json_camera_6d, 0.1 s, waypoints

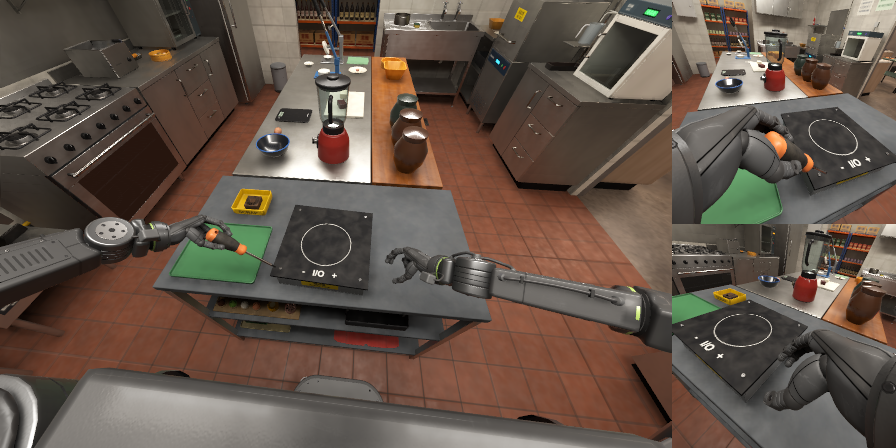R 153 123 599, -52 57 64, -11 -78 61, 44, tips 13 11 105, 20 68 105, 6 68 105, -8 34 55, -18 33 50. L -284 40 565, 70 50 51, -11 78 -61, 25, tips 14 -20 104, 21 -56 105, 5 -58 105, -9 -36 47, -18 -35 43. Base. Head 6 51. Camera 718, 0 -62 -78
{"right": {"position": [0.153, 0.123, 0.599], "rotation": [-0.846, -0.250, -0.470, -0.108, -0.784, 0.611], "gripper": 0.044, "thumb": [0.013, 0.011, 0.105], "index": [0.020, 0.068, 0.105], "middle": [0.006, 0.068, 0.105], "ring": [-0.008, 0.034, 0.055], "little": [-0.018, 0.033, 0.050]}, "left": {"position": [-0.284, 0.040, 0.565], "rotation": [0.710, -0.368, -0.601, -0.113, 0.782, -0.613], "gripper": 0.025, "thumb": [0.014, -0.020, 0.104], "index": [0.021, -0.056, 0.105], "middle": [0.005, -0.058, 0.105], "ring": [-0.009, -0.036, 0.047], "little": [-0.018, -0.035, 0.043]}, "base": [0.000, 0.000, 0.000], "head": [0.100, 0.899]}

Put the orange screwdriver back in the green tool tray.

{"right": {"position": [0.153, 0.124, 0.599], "rotation": [-0.846, -0.251, -0.471, -0.107, -0.784, 0.611], "gripper": 0.045, "thumb": [0.012, 0.011, 0.105], "index": [0.020, 0.068, 0.105], "middle": [0.006, 0.068, 0.105], "ring": [-0.008, 0.034, 0.054], "little": [-0.018, 0.033, 0.050]}, "left": {"position": [-0.283, 0.039, 0.565], "rotation": [0.711, -0.360, -0.604, -0.124, 0.781, -0.612], "gripper": 0.010, "thumb": [0.015, -0.040, 0.098], "index": [0.019, -0.048, 0.103], "middle": [0.005, -0.046, 0.101], "ring": [-0.009, -0.036, 0.046], "little": [-0.018, -0.034, 0.043]}, "base": [0.008, 0.026, -0.001], "head": [0.100, 0.899]}
